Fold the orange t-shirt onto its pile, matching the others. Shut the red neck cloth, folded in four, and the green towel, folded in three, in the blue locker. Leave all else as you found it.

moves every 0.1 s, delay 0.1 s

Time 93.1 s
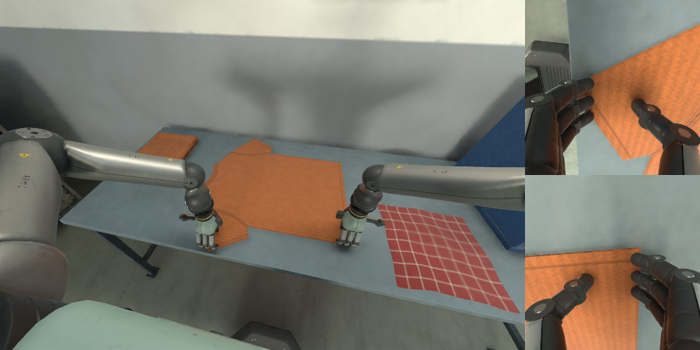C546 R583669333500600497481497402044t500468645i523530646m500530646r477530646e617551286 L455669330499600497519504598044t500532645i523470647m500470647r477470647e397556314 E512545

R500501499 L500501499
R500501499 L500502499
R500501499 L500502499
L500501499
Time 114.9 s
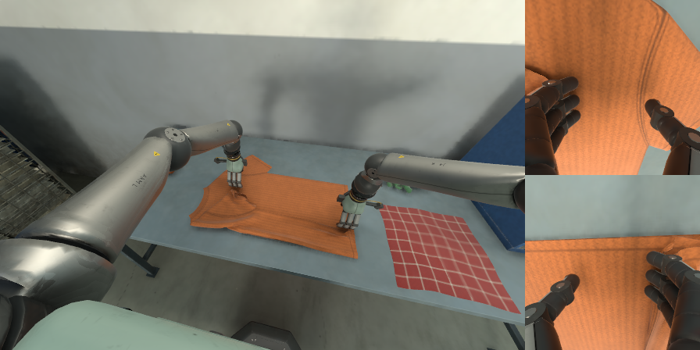C546 R588664353502599513481513403077t500452645i523547647m500547647r477546646e616553286 L473664406503599513519487597076t500548645i523454647m500454647r477454647e450563329 E512545

R500483492497500501500t500510500i500489500m500489500r500488500 L502483493497500501500t500490500i500511500m500511500r500511500
R500480489496500501500t500508500i500488500m500488500r500488500 L502480491496500501500t500491500i500512500m500512500r500512500
R499481485495500501500t500508500i500488500m500488500r500488500 L502481487495500501500t500491500i500512500m500512500r500512500
R498482483494500501500t500510500i500488500m500488500r500488500 L502482484494500501500t500490500i500512500m500512500r500512500
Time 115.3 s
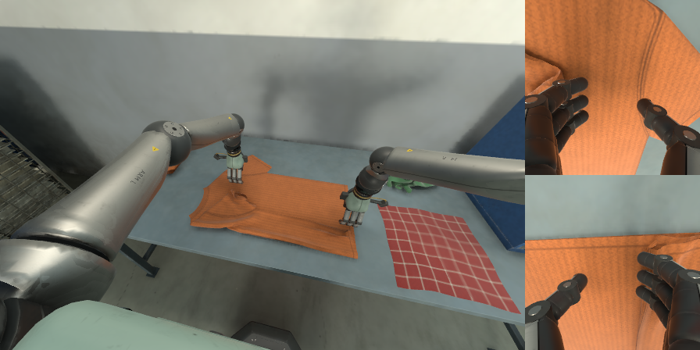C546 R588656348501600507481507402051t500463645i523532647m500532647r477531646e618548285 L475656403501600507519493598050t500536645i523468647m500469647r477468647e452558330 E512545

R498485481493499501500t500512500i500488500m500488500r500489500 L502485480493500501500t500488500i500512500m500511500r500512500
R498488483494500501500t500512500i500494500m500495500r500495500 L502488481494500501500t500488500i500505500m500505500r500505500
R498492485496500501500t500506500i500495500m500495500r500496500 L501492483495500501500t500494500i500505500m500505500r500505500
R498495489497500501500t500506500 L501495487497500501500t500499500i500501500m500501500r500501500
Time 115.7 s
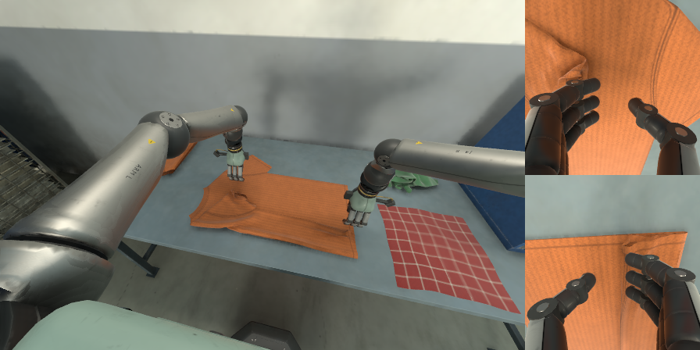C546 R587652342500600500481500402031t500474645i523522647m500523647r477522646e620545283 L476652397500600499519501598030t500525645i523478647m500477647r477478647e451554330 E512545

R498497492t500503499i500497499m500497499 L500496490498500501500t500495498i500504499m500504499r500505499
R499498496499500500500t500509497i500494498m500495498r500495499 Lt500498500i500501500m500501500r500501500
Rt500502500i500499500m500499500r500499500 Lt500495499i500502500m500502500r500502500
Ri500501500 Lt500492498i500504499m500504499r500503499
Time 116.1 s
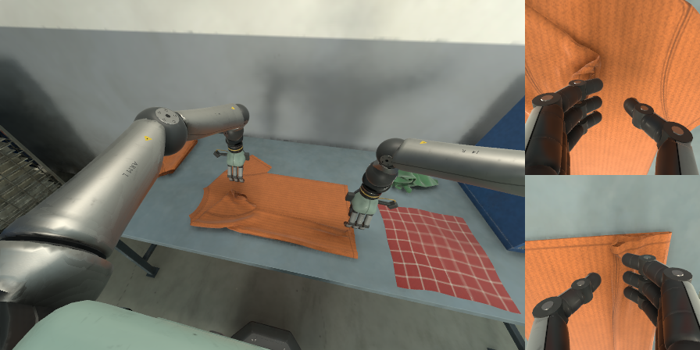C546 R587651339499600497481497402021t500480644i523518646m500518646r477519646e620545283 L476651395499600497519503598024t500522645i523480646m500480646r477481646e451553330 E512545

Rm500502501 Lt500500501i500499500m500500501r500499500
Rr500501500 Li500499500m500499500
Lt500504501 B504501500
Lm500499500 B512501500
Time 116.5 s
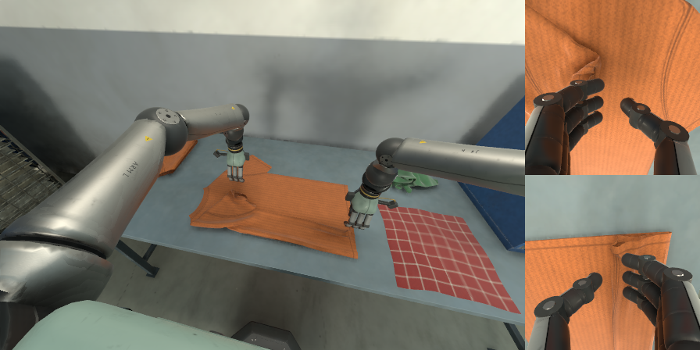C546 R587651339499600497481497402024t500478645i523520646m500520646r477519646e620545283 L476651395499600497519503598022t500520645i523481646m500481647r477480646e451553330 E512545

B521500500
B528500500
B534500501
B540501501
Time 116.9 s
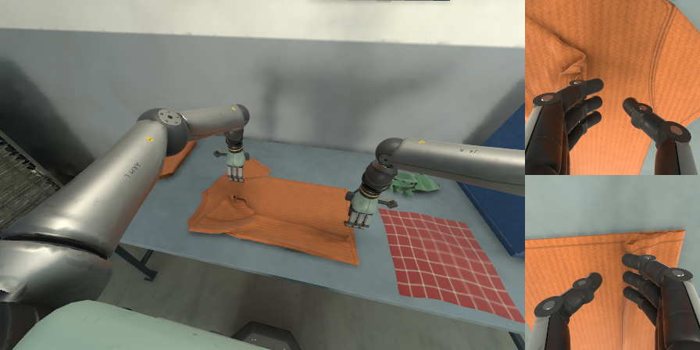C546 R587651340499600497481497402024t500478645i523520646m500520647r477520646e620545283 L476651395499600497519504598024t500522645i523481646m500480647r477480646e452553330 E512545

B545501500
B547501500
B547500500
B547500500
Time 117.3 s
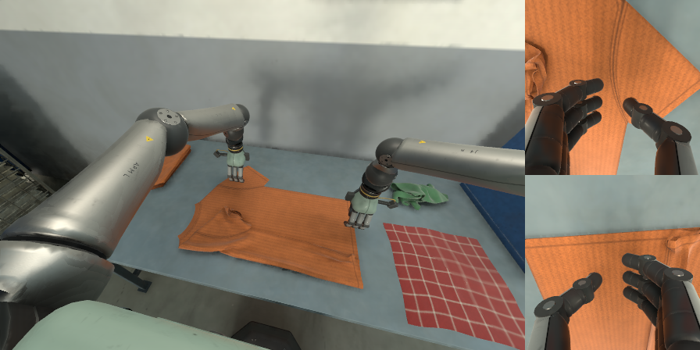C546 R587651339499600497481497402024t500478645i523520646m500520647r477520646e621545285 L476651395499600497519503598024t500522645i523481646m500480647r477480646e452553332 E512545

L500498497 B545501500
B542501501
B537500501
B530500500
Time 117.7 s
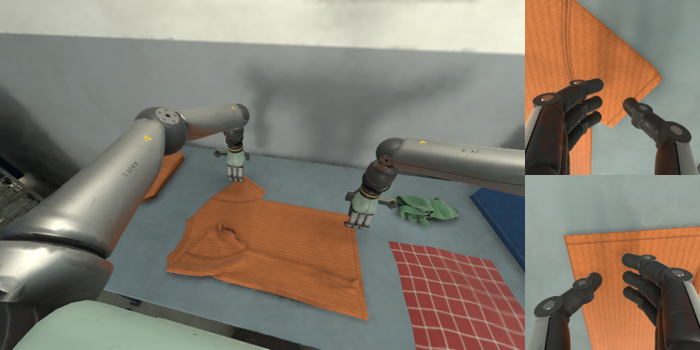C546 R587651339499600497481497402024t500478645i523520646m500520647r477520646e620545282 L476651394499600496519504598024t500522645i523481646m500480647r477480646e451552329 E512545

B523501500
B515501500
B507500500
hold
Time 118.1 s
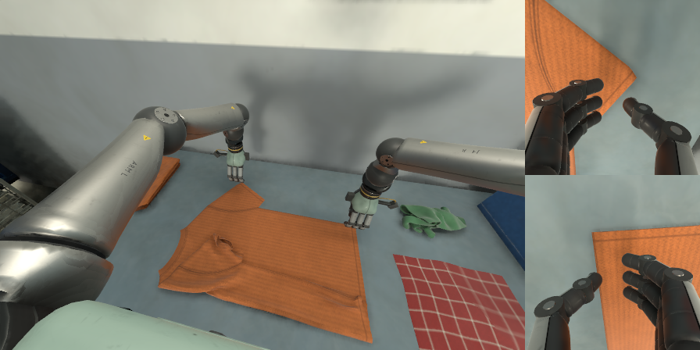C546 R587651338499600497481497402024t500478645i523520646m500520647r477520646e620545281 L476651394499600496519504598024t500522645i523481646m500480647r477480646e450552329 E512545

hold
hold
hold
hold
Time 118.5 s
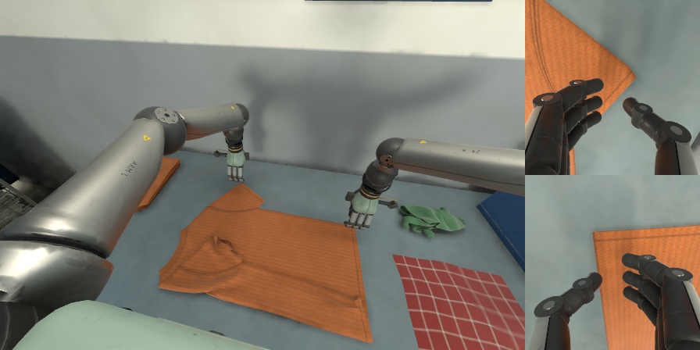C546 R587651339499600497481497402024t500478645i523520646m500520647r477520646e620545283 L476650395499600497519503598024t500522645i523481646m500480647r477480646e451553330 E512545

hold
hold
hold
R500501498t500497500i500503500m500503500r500503500 L499501497t500503500i500496500m500497500r500497500
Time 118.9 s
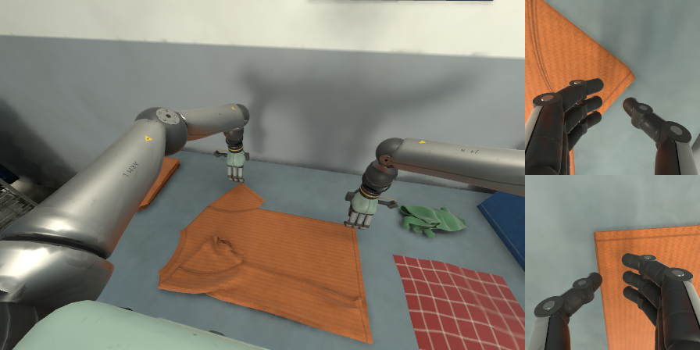C546 R587651339499600497481497402024t500478645i523520646m500520647r477520646e620545283 L476651394499600497519503598024t500522645i523481646m500480647r477480646e451553330 E512545

R502504498t500495500i500505500m500505500r500505500 L499504498t500505500i500494500m500495500r500495500
R503508498r500505500 L499508498
R504511497 L498510498
R504513497 L498512498
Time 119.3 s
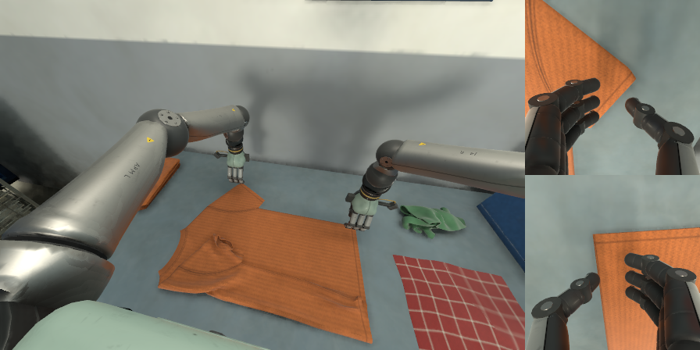C546 R588654339499600497481497402032t500474645i523524646m500524647r477524646e621547283 L476654394499600497519504598033t500526645i523475646m500476647r477475647e452555330 E512545

R504514497 L498515498
R502515497500500499500 L499516497
R501516498 L499516497
R500515499 L499516498
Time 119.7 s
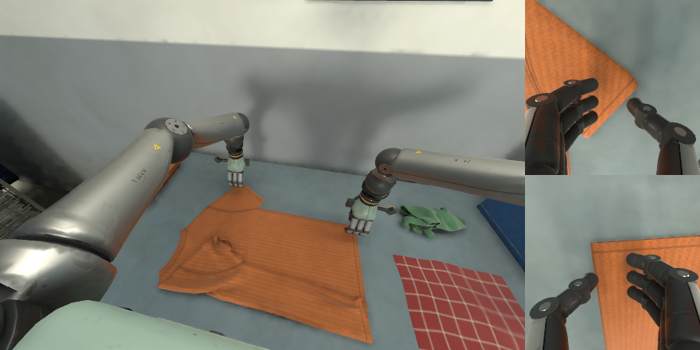C546 R590661338500600497481497402033t500474645i523525646m500525647r477525646e620551283 L476661394499600497519504598034t500527645i523475646m500475647r477475647e454560329 E512545

R500514499 L499515498
R500513499 L499513497
R499510499500501500500 L499510498
R499507499 L499507498
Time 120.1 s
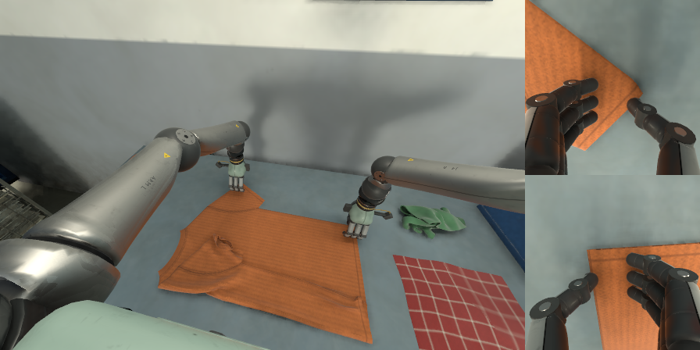C546 R590667338500600497481497402033t500474645i523525646m500525647r477525646e619554284 L475667394499600497519504598034t500527645i523475646m500475647r477475647e457565328 E512545

R500504499 L499504497
R500501499
hold
hold
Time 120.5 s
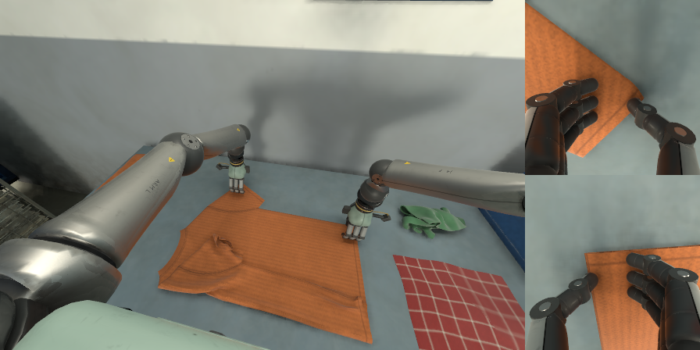C546 R590669338499600497480497402033t500474645i523525646m500525647r477525646e619555285 L476669394499600497519503598034t500527645i523475646m500475647r477475647e457566328 E512545

hold
hold
L500499497
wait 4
R499501499 L499501497
L499502497
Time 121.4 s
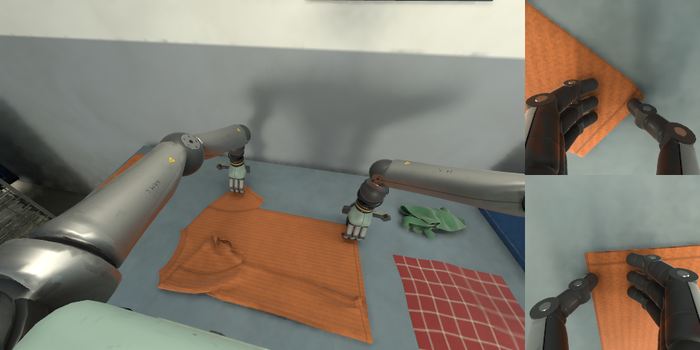C546 R590669338499600497480497402033t500474645i523525646m500525647r477525646e619555285 L476669395499600497519503598034t500527645i523475646m500475647r477475647e458567328 E512545

R500501499 L499502497
R500501499 L498502497
hold
R499502498 L498502496
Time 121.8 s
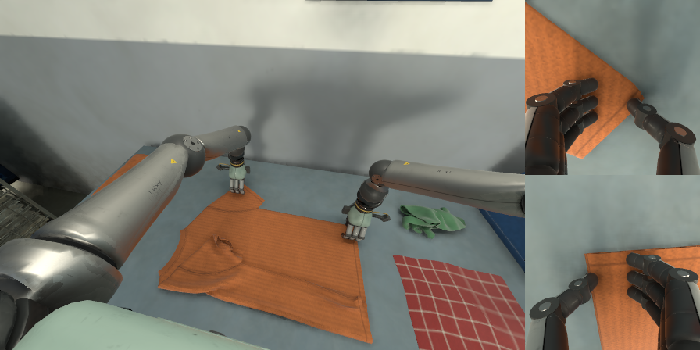C546 R590669338499600497480497402033t500474645i523525646m500525647r477525646e619556285 L476670395499600497519503598034t500526645i523475646m500475647r477475647e458567328 E512545

hold
Rt500499500
hold
Ri500501501
Rm500501500
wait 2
Rt500503500i500497500m500497500r500497500 L498502495t500497500i500503500m500504500r500503500
R499501495t500504500i500495500m500496500r500496500 L498502493t500496500i500504500m500505500r500505500
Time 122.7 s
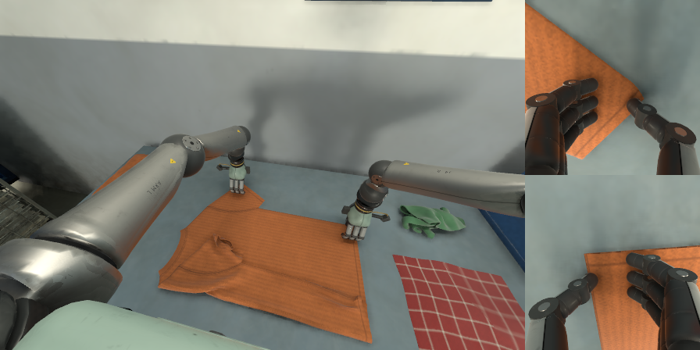C546 R590669338500600497480497402034t500473645i523525647m500525646r477525646e619556285 L476670395499600497520503598034t500526645i523475646m500475647r477475647e457567329 E512545

R498501493t500505500i500495500m500496500 L498502492i500504500m500505500
R498501493t500504500i500495500m500496500r500496500 L498501491t500496500i500504500m500505500r500505500
R499501493t500504500i500495500m500496500r500496500 L497501490t500496500i500504500m500505500r500505500
R499501493t500504500i500496500m500496500 L497501490t500496500i500504500m500505500r500505500
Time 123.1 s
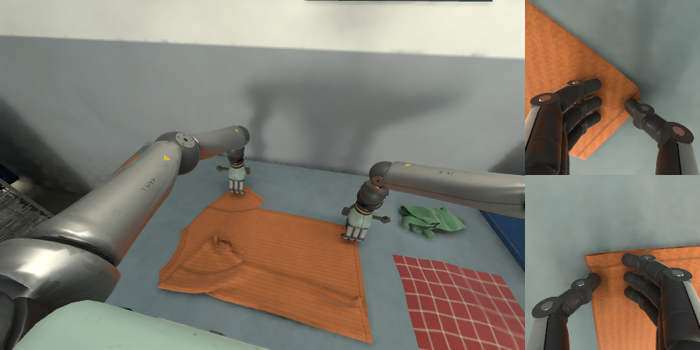C546 R589669336500600497480497402024t500478645i523518646m500520646r477520646e620556284 L476670393499600497519503598024t500523644i523480646m500481647r477481646e453565329 E512545

R499501494t500504500i500496500m500496500r500496500 Lt500496500i500504500m500505500r500505500
Rt500504501i500496501m500496501 L499502495i500504500m500505500r500505500
R499502497t500504501r500497501 Lt500497501i500504501m500505500r500505500
R499502498t500504500i500496500m500496500r500497500 Lt500497501i500504501m500505500r500505500
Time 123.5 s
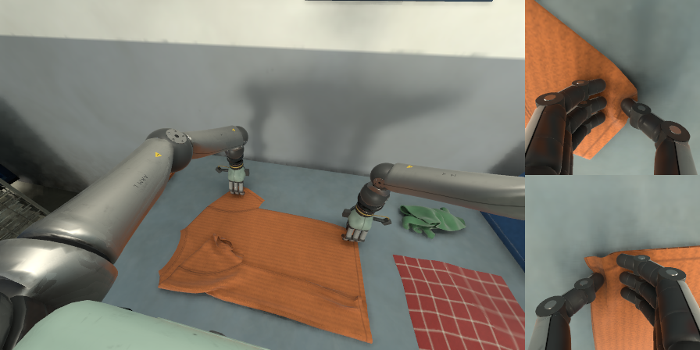C546 R589669335500600497480497402016t500482645i523513646m500515647r477516646e621556283 L475670391499600497519503598014t500519644i523484646m500487647r477487646e451564329 E512545

Rt500505500i500495500m500495500r500496500 Lt500497501i500504500m500505500r500505500
Rt500506500i500495500m500495500r500495500 Lt500496500i500505500m500505500r500505500
Ri500495500m500495500 Lt500496500i500505500m500505500r500505500
R500501499t500505500i500495500m500495500r500496500 Lt500496500i500505500m500505500r500505500
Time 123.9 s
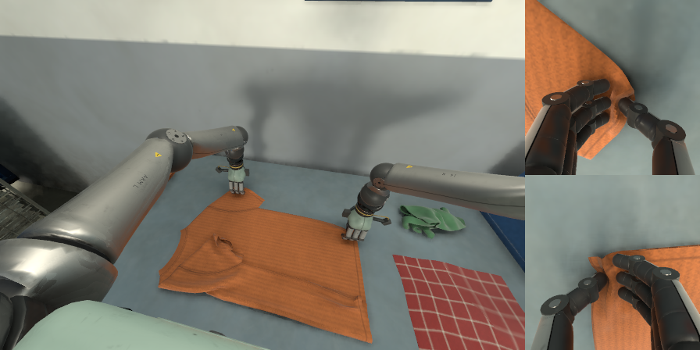C546 R589669335500600497480497402005t500487645i523508647m500510647r477511646e621556284 L475670391499600497519503598004t500514644i523490647m500493647r477492647e451564330 E512545

Rt500505500i500495500m500495500r500495500 Lt500496501i500505500m500506500r500505500
Rt500506500i500495500m500494500r500495500 Lt500496501i500505500m500506500r500505500
Rt500506499i500495500m500494499r500495500 Lt500495500i500505500r500505500
Rt500501499m500498499r500495500 Lt500500499i500506500m500502499
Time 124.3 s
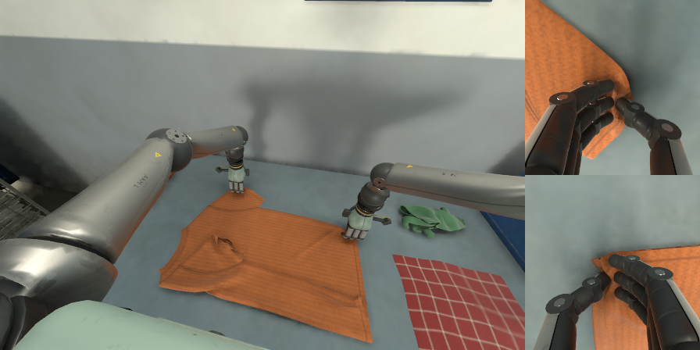C546 R589669335500600497480497402002t500489646i523504647m500508648r477507647e621556284 L475670391499600497519503598000t500512646i523495647m500495648r477497647e451564330 E512545

Rr500495500 Lt500492497i500503499m500507497r500504499
Rt500504498i500498499m500496498r500499499 Lt500481491i500508496m500513494r500509495
Rt500515494i500493497m500491497r500495497 Lt500472484i500512492m500518491r500513492
Rt500524488i500488494m500485494r500490495 Lt500470482i500512493m500520490r500512492
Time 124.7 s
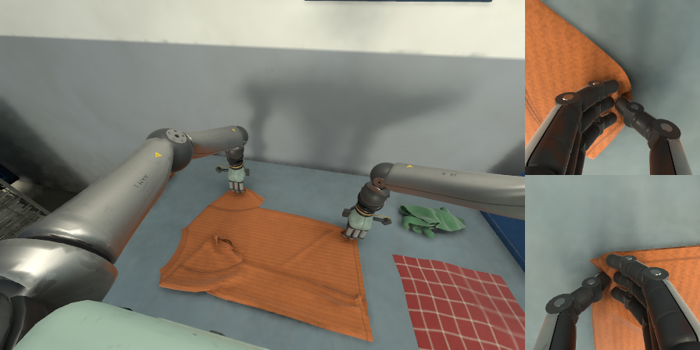C546 R589669335500600497480497402001t500490645i523501647m500508647r477503646e621556284 L475670391499600497519503598000t500510645i523503643m500494648r477506643e451564330 E512545

Rt500530482i500485492m500481492r500487493 Lr500507496
R499502498m500481491 Li500503499
Rm500480491 Lt500475485
Lt500476485
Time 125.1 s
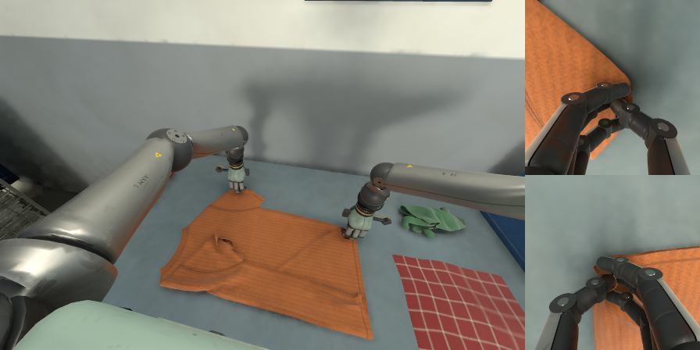C546 R589669335499600497480497402000t500495644i523488640m500510648r477495642e621556284 L475670391499600497519503598000t500502641i523510640m500494648r477513639e451564330 E512545

Ri500499500 Lt500482488m500522490
Lt500483489
hold
Lm500524489
Li500501500
Lt500483489r500501500
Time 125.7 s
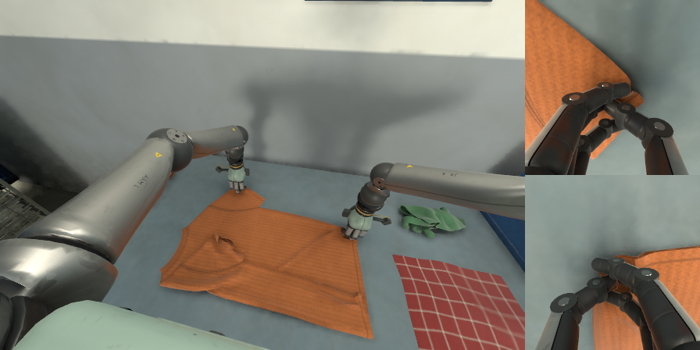C546 R589669335499600497480497402000t500496644i523487640m500511648r477495642e621556284 L475669391499600497519503598000t500499640i523510640m500492649r477513639e451564330 E512545

R500501498 L498501496
R500499497501500500500 L497497495501500499500i500501499
R499497496502499500500 L497491494t500483489
R499495496503499499500 L497484493502500499500i500501500
R499493495504500499500r500496498 L497479491t500483489i500501500
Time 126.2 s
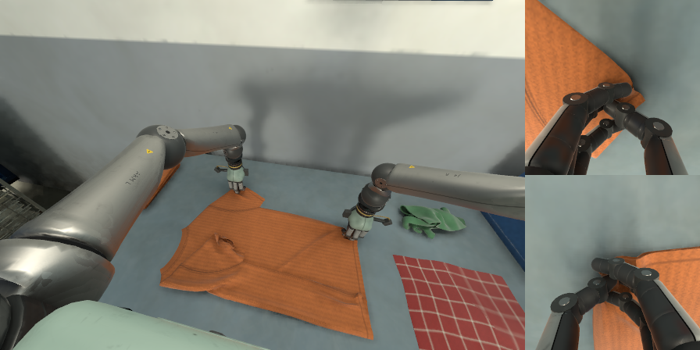C546 R589668334500600499481499402000t500497643i523487640m500512648r477494641e622555281 L475667389500600498520502598000t500498640i523511639m500490650r477514639e444560329 E512545

R499491495505500499500t500521486 L496477488502500500500t500482488i500502500
R499492495505500499500t500521486 L497477487503500500500t500480488
R498493494505500499500 L497479487502500499500t500507504i500484507m500506497r500482508
R498493494505500500500 L496481485502500499500t500507503
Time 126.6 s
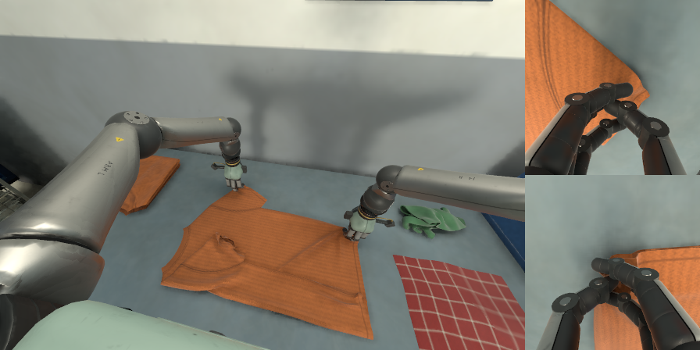C546 R589665333501600506481506402000t500499642i523487640m500513649r477493641e626553278 L473658385500600502520498598000t500498642i523513640m500489650r477513639e432552329 E512545

R498493495504500500500 L496480484r500485506
R499494494504500499500 L496481483501500500500m500506497
R499494493505500499500m500475489 L497482483502500500500
R498494493505500499500r500498499 L496483482
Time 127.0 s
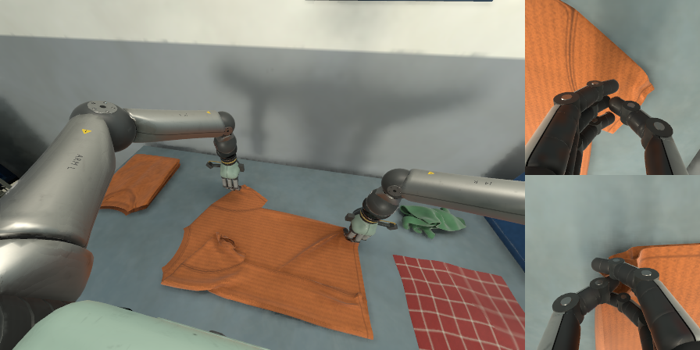C546 R588663330502599513482513403000t500499642i523487640m500513649r477492641e630552274 L472650379501600505519495598000t500505645i523497646m500491649r477497647e423547326 E512545

R498493493505500499500 L495483481501500499500
R498494493505500499500 L495484482t500490495i500505498m500510496r500505498
R499495492505500499500 L495485481501500500500t500486492i500507496m500512494r500508496
R499495492504500499500 L495487480t500486493i500507497m500513494
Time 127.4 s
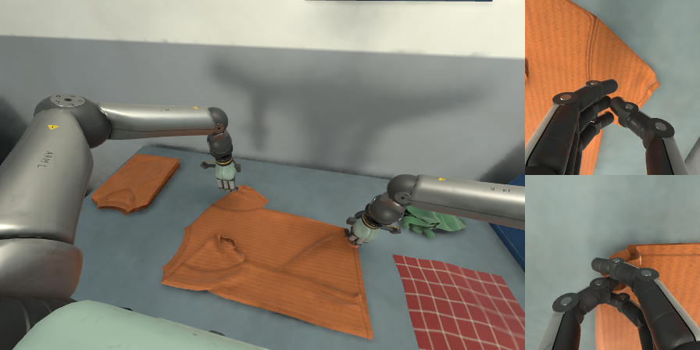C546 R587660328504598521482521404000t500500642i523487640m500513649r477491640e633551270 L470642370502600507519493598000t500503643i523500645m500491649r477500645e414543323 E512545

R499495492504500499500 L495488479501500500500
R498495492505500499500 L495489478t500486493i500503499m500516493r500503499e488492493
R498496492505501499500 L495491477t500491495i500499500m500514494r500500501
R498497491505500499500 L495492477500500499500t500495497i500498501m500512495r500498501
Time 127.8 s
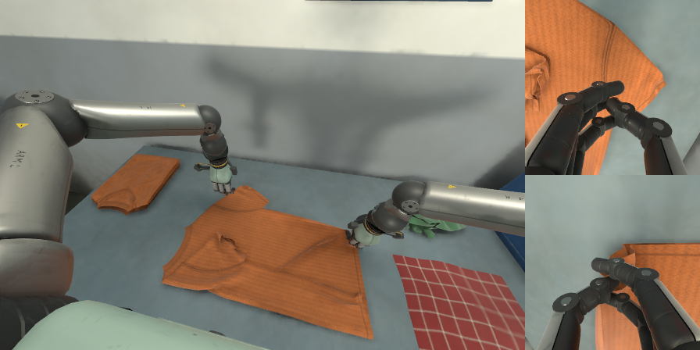C546 R587658325506596528482528406000t500500642i523487640m500513649r477491640e635551267 L468637361502600509519491598000t500500642i523504643m500490649r477504643e408540319 E512545

R498497491505500499500 L495494476t500498499i500496502m500511496r500496502
R498497491505500499500 L495494477501500500500t500496498i500498501m500512495r500497501
R497498490504500499500 L495495477t500493497m500513495r500499500
R498499491504500500500 L495496479i500501500
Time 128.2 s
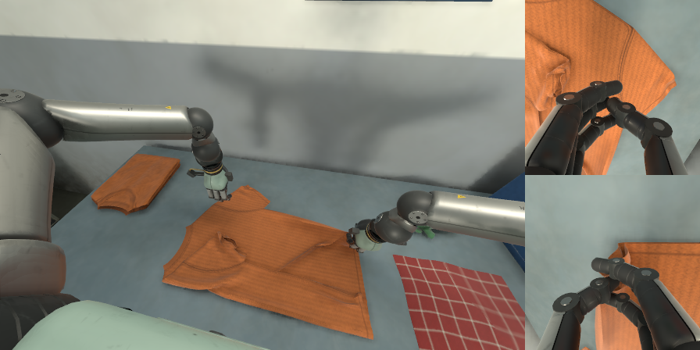C546 R586657321507594535482535408000t500500642i523487640m500513649r477491640e637552263 L466635351502599510519490598000t500502643i523501644m500490649r477501644e401539315 E512545

R499499493503500500500 L496498482500500500500t500492496r500501500
R499499494502500500500 L498499487t500494497i500499500m500512495r500500501
R499499496502500499500 L498500492t500497499i500498501m500511496r500498501
L499500495t500499499i500497501m500510496
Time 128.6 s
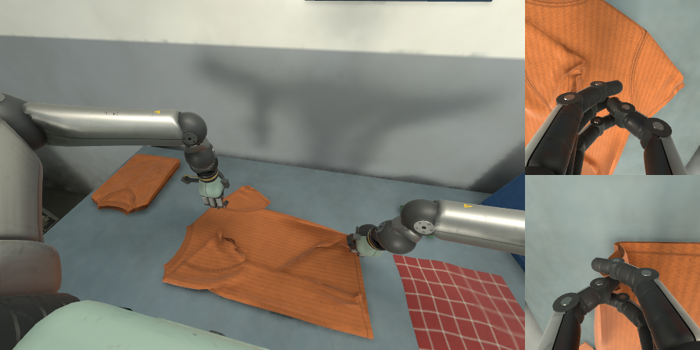C546 R586657319507592538482538409000t500500642i523487640m500513649r477491640e639553261 L465635346502599510519490598000t500501643i523501644m500490649r477501645e398540314 E512545

R500499499500500500500
R500499499 L499499499t500497498i500499500
Lt500491496i500503499m500513495r500503499
Lt500488494i500505498m500514494r500504498
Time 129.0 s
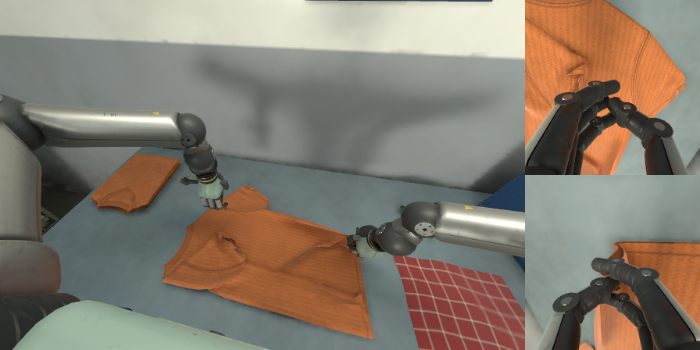C546 R586657319507592538482539409000t500500642i523487640m500513649r477491640e639553261 L464635346502600510519490598000t500503643i523499645m500490649r477500645e398540313 E512545

L500499499t500489494i500504498m500513494
L500499500t500497499i500499501m500510496r500498501
L501500501t500498499i500497501
Lt500497498r500497501
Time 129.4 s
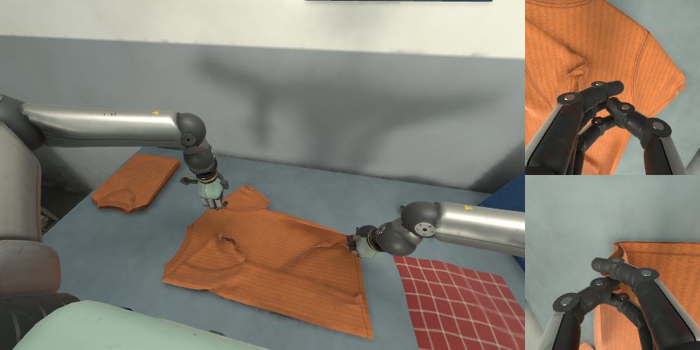C546 R586657319507592538483539409000t500500642i523487640m500513649r477491640e639553261 L465635346502600510519490598000t500502643i523502644m500490649r477501645e398540314 E512545

Lt500498499i500497501m500510496r500498501
Lt500494497i500501500m500512495r500501499
Lt500491495i500503498m500514494r500503498
Li500503499m500513495r500503499
Li500502499m500513494r500502499
Lt500491495m500514494
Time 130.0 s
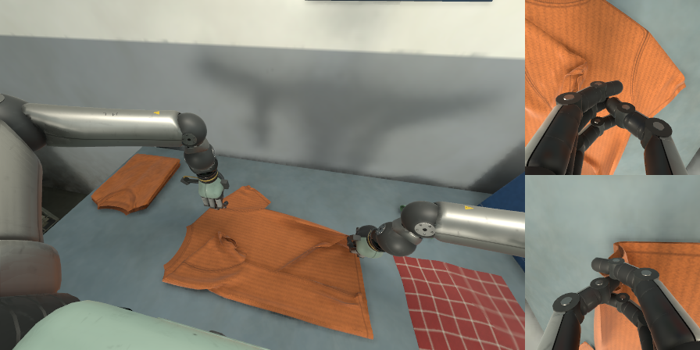C546 R586657319507592538483539409000t500500642i523487640m500513649r477491640e639553261 L465635346502600510519490598000t500501642i523503644m500490649r477503643e398540314 E512545

Lt500493496m500513494
Lt500492496m500514494
Lt500491495
Lr500501500
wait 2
Lt500492496r500499500
Lt500493496m500513494
hold
Lt500491495m500514494r500501500
Lt500489494i500502499m500516493r500502499
hold
Lt500492496i500501500m500515494r500500499
Li500499501m500514495r500499501
Lt500493496m500514494
Lt500494496m500514494r500498501
Lt500496498i500498501m500512495r500498501
hold
Lt500493496i500500499m500514494r500500499
Lt500493497i500500499m500513495r500501500
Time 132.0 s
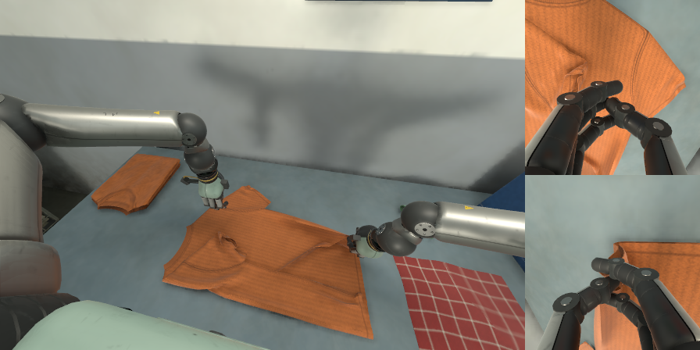C546 R586657319507592538483539409000t500500642i523487640m500513649r477491640e639553261 L465635346502600510519490598000t500500642i523503643m500489649r477502644e398540314 E512545

Lt500492496i500501499m500514494
Lt500489494i500502499m500516493r500502499
L501499502t500494496i500498501m500512495r500498500
L503499506t500511501i500484503m500498498r500484503
L505500512499500500500t500526503i500471504m500482499r500475504
L507501517t500531503i500475502m500484498r500472502
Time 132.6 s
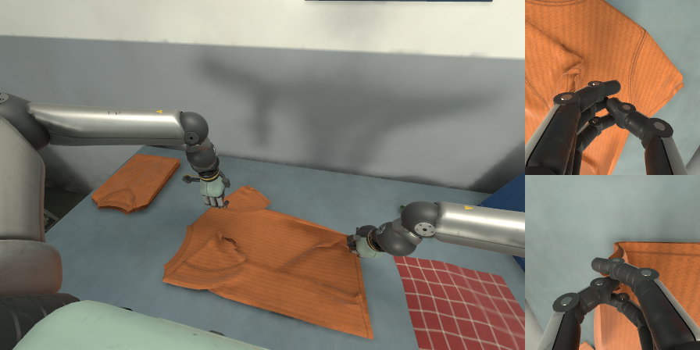C546 R586657319507592538483539410000t500500642i523487640m500513649r477491640e639553261 L466635350502600509519491598014t500513644i523485647m500481648r477486647e401540315 E512545

L509503522499500501500t500525502i500481501m500483499r500479501e520498512
L510505526498500501500i500488500r500487500e523498513
L511507527498500500500
L511509527498500500500
